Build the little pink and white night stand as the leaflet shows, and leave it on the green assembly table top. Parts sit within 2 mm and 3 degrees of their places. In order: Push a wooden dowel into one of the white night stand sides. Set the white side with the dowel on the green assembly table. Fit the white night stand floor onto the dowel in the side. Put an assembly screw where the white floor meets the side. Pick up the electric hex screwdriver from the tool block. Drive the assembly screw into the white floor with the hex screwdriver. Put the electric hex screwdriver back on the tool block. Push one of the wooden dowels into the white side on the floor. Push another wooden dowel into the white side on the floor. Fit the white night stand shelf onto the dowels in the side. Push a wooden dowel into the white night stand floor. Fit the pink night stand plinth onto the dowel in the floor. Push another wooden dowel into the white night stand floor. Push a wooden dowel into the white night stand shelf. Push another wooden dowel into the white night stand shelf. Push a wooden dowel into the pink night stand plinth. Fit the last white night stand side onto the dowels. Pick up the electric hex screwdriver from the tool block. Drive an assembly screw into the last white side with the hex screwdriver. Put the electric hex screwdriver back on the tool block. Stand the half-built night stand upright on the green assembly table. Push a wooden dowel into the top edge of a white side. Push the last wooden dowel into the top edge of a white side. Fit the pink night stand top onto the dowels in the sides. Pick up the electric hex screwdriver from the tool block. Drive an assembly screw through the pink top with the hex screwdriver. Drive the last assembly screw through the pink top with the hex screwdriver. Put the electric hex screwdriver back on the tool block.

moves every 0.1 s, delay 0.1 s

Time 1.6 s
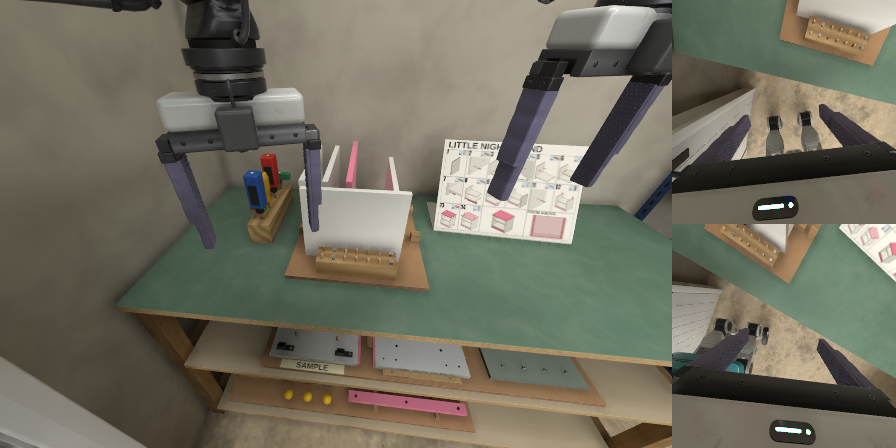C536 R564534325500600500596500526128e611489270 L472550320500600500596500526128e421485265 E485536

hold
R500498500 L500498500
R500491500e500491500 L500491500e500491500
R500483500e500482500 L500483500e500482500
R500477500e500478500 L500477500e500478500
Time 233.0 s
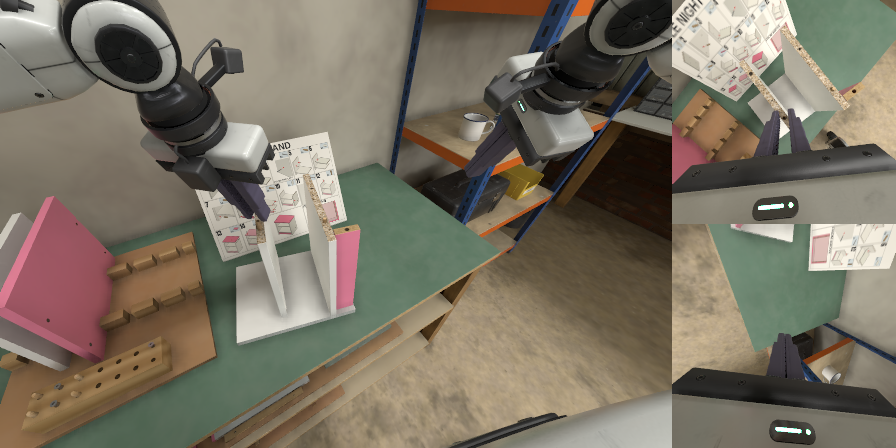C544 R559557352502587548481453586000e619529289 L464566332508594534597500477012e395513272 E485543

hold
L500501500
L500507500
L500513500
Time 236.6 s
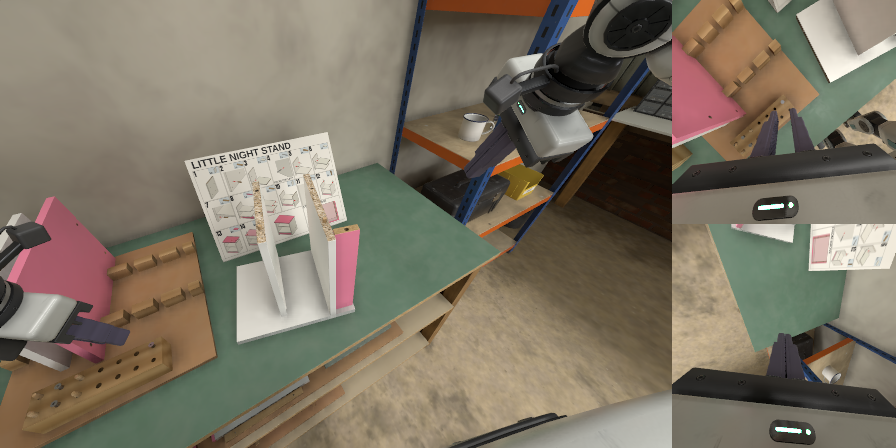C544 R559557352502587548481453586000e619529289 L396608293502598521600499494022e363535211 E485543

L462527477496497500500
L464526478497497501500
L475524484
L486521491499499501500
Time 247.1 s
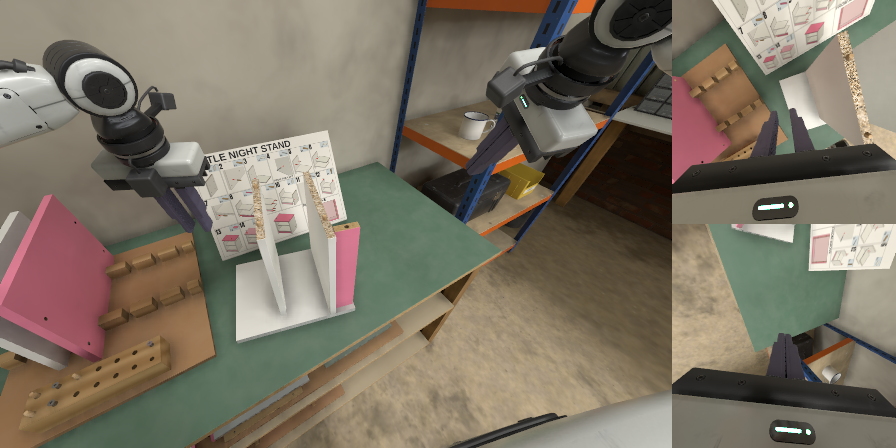C544 R559555352502588548481453586000e619529290 L427583336498598518599500510022e383524264 E485543

L464525467499497500500
L464525467499497500500
L464525467499497500500
L465525467499497500500
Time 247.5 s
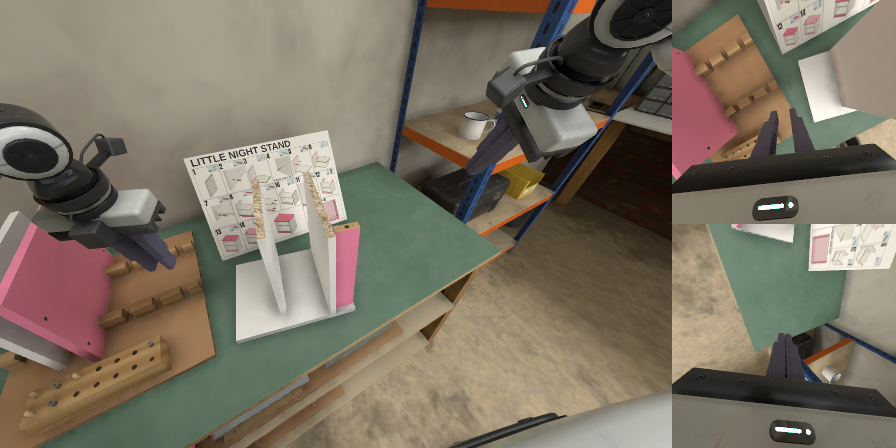C544 R559555352502587548481453586000e619529290 L411594321497598517599500515022e371531247 E485543

L465525467500497500500
L464524468500497500500
L464524468499497500500
L465525467499497500500
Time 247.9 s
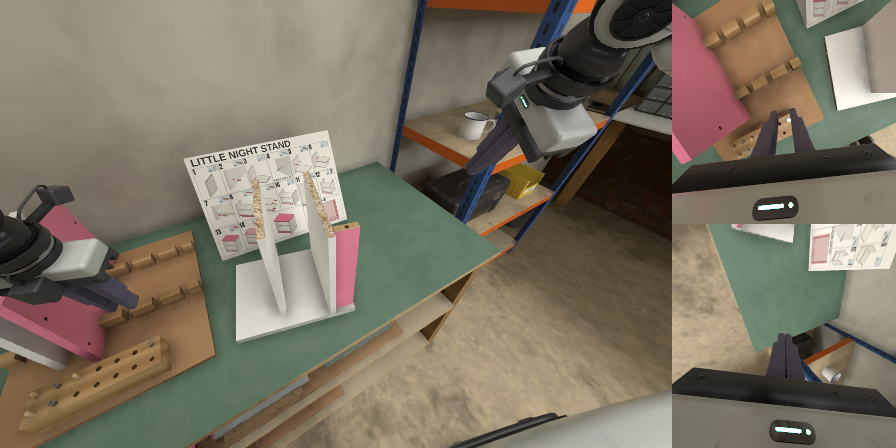C544 R559555352502587548481453586000e619529290 L395605307497599517598500519022e364535228 E485543

L464525467500497500500
L464525467500497500500
L466525469499498500500
L476524478499498500500
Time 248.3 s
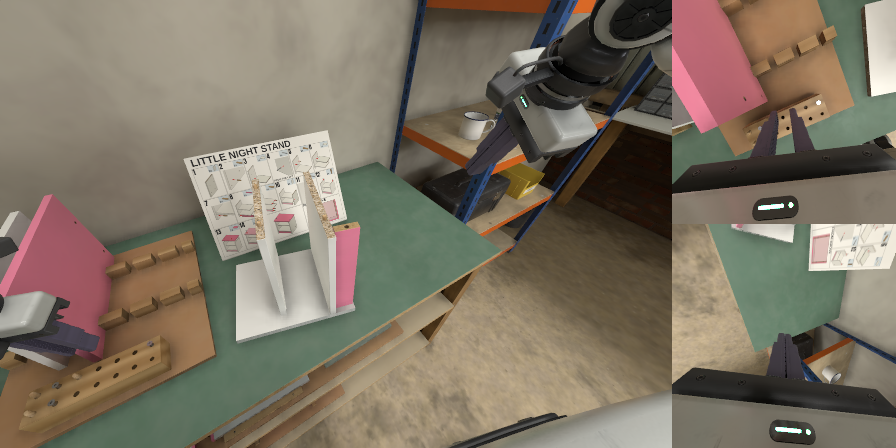C544 R559555352502587548481453586000e619529290 L380616293497599516597500523022e363537210 E485543

L486521488
L494514494
hold
L500501500
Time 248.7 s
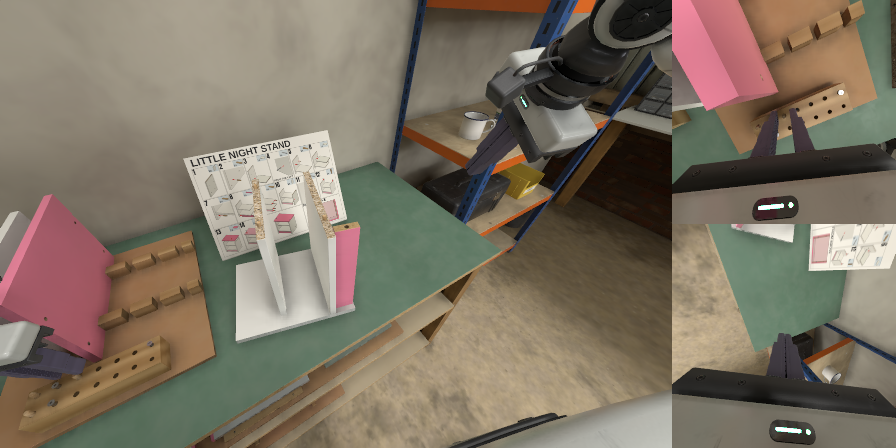C544 R559555352502587548481453586000e619529290 L376622289496599516597500524022e363537207 E485543

hold
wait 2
L500506500501500500500
L500512500
L500512499
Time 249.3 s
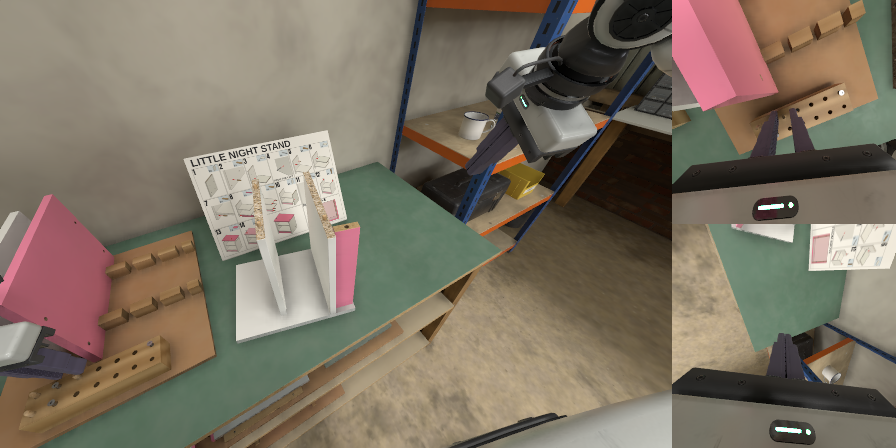C544 R559555352502587548481453586000e619529290 L376625289496599517597500524022e363538207 E485543

L500508500
L500504499
hold
L500500500
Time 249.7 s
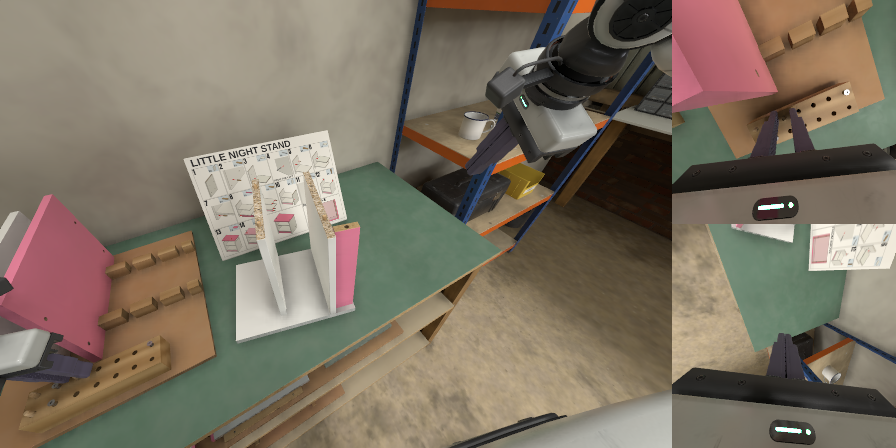C544 R559555352502587548481453586000e619529290 L376627289496599517597500524022e363538208 E485543

L500500500500500500478
hold
hold
hold
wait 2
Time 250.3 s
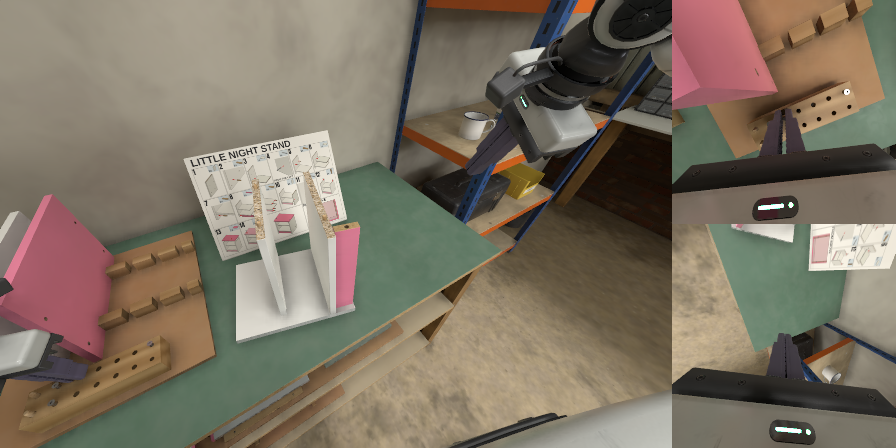C544 R559555352502587548481453586000e619529290 L376627289496599517597500524006e363538208 E485543

L500498501
L500486501
L503473501500501500500
L517467502500506500500
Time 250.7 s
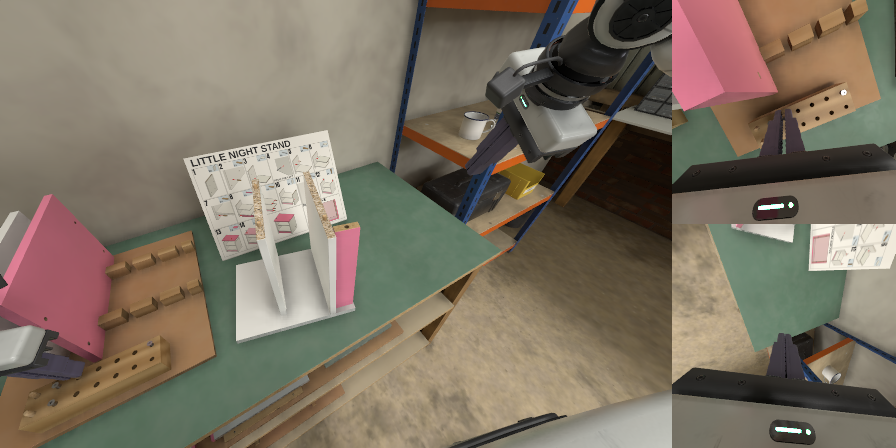C544 R559555352502587548481453586000e619529290 L376621289496598517597500524006e363537206 E485543

L533467504499512501500
L542469506499516501500e498494518
L546470507499518500500e498493522
L547470507499519500500e500494526
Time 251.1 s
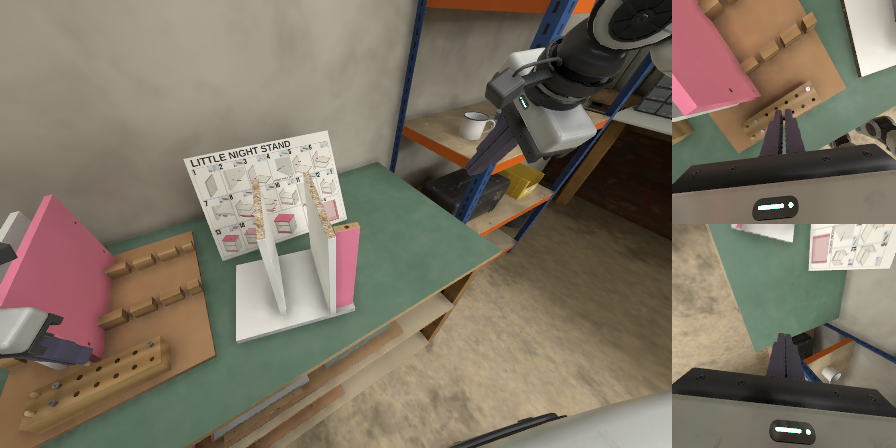C544 R559556352502587548481453586000e619529290 L393607292499599517600501502006e362535212 E485543

L547471506498518500500e502493531
L547470507498518500500e503489534
L547470507499518500500
L546471507499518500500
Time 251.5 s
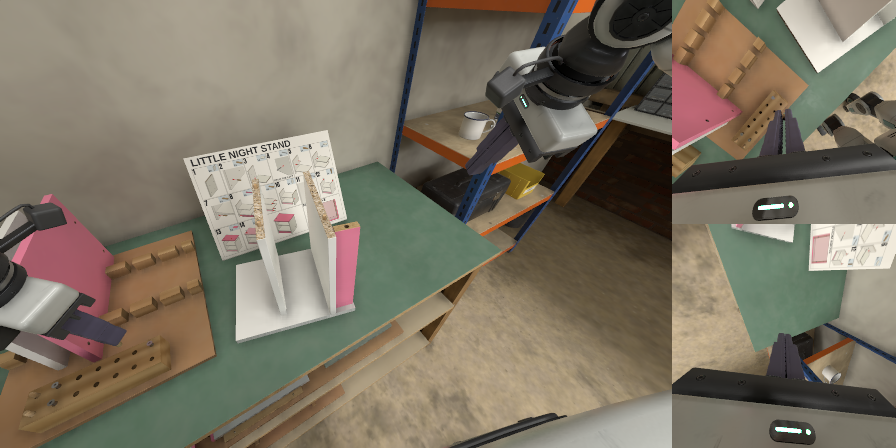C544 R559555352502587548481453586000e619529290 L414593294502599515597502474006e364530227 E485543

L547471507499518500500
L548473509499518499500
L548474512499517499500
L548476515500517499500
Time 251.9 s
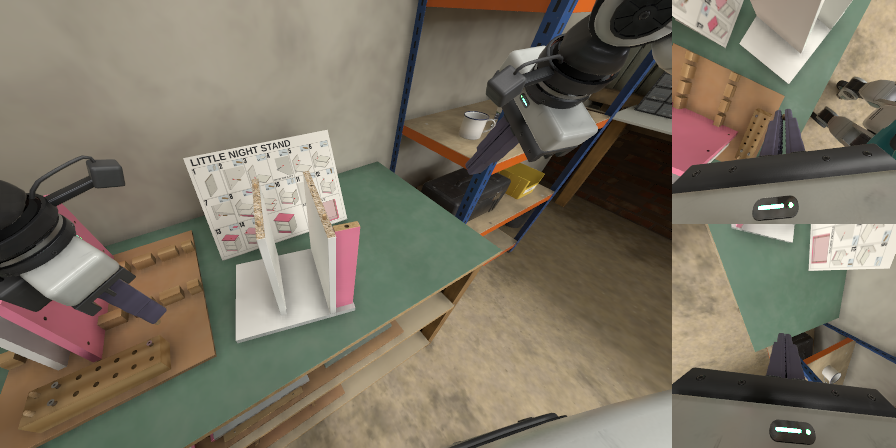C544 R559555352502587548481453586000e619529290 L435581298506599512586501449006e371524246 E485543

L548478517500517499500e528483542
L548481519500516499500
L548482522501515499500
L548484524501515499500
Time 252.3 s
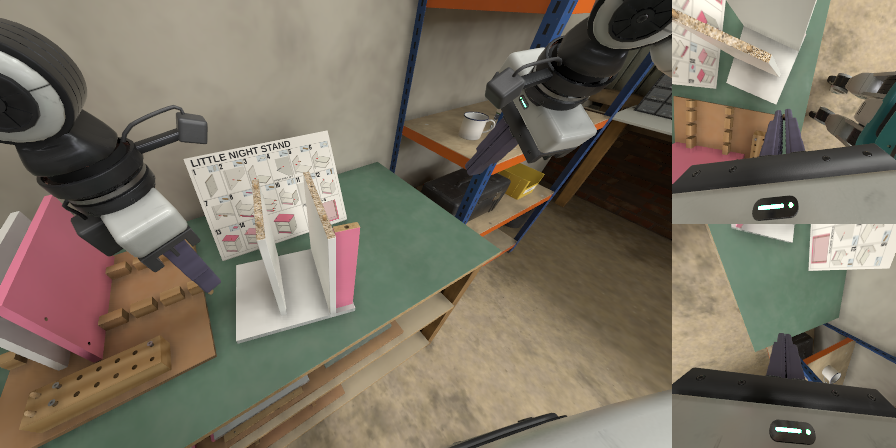C544 R559556352502587548481453586000e619529290 L456572307509599510571501429006e385518265 E485543

L548486525501515498500
L548487525501515498500e542492529
L547486526501514498500e543491525
L547486526501514498500e545492522
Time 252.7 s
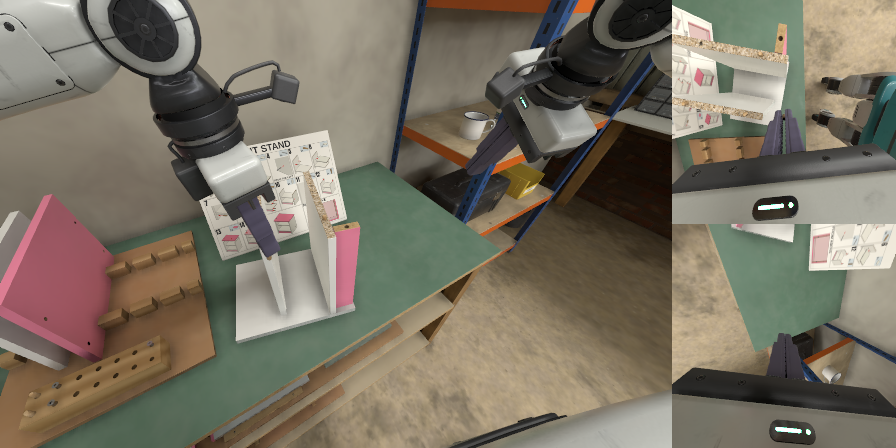C544 R559555352502587548481453586000e619529290 L477566318513599507553499415006e404515278 E485543

L547486526501515498500
L547487526502515499500
L545490525502513499500
L533500518501509499500
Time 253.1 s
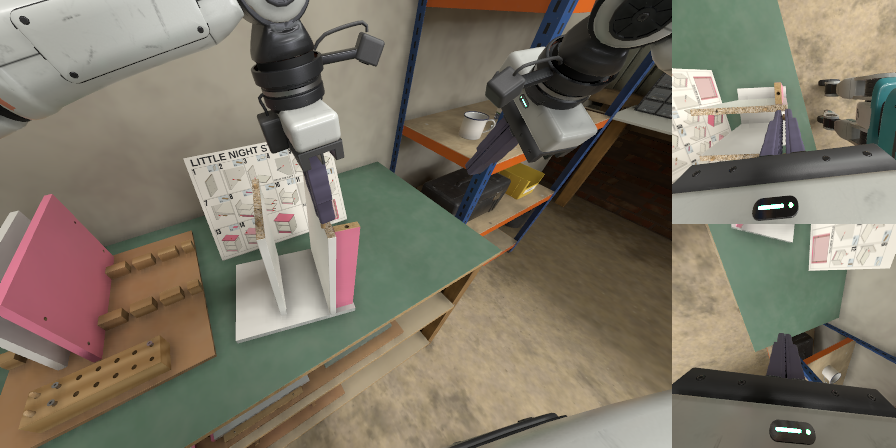C544 R559555352502587548481453586000e619529290 L500560329516599504531499405006e427513286 E485543

L518509511501506499500
L506509506
L501505503
hold
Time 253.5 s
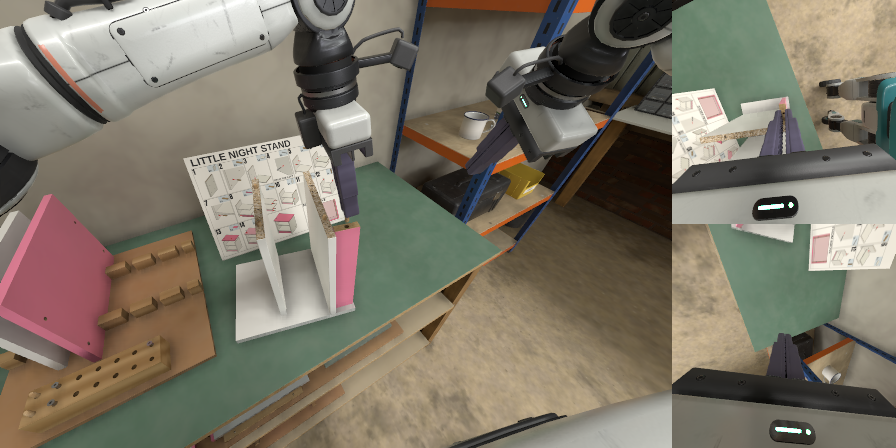C544 R559555352502587548481453586000e619529290 L503563332517599504528499404006e432515287 E485543

hold
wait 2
L500504500
L500508500
L500508500
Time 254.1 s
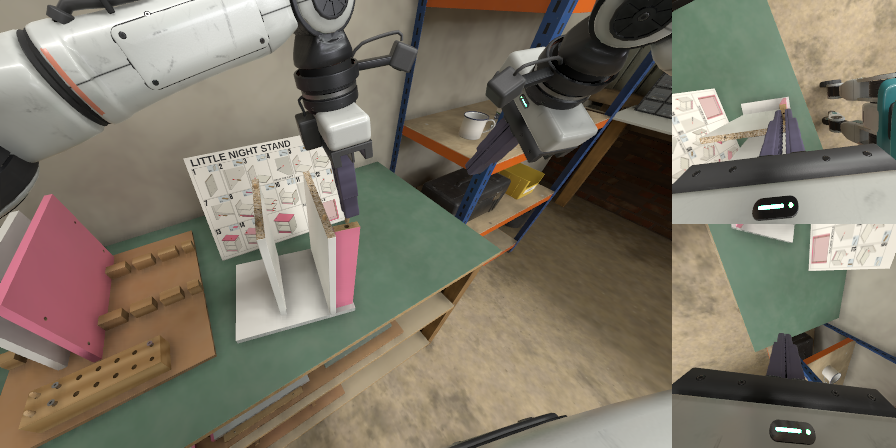C544 R559555352502587548481453586000e619529290 L503565332517599504528499404006e432516287 E485543

L499507500501500500500
L499509500
L500510500
L500512500e498502500
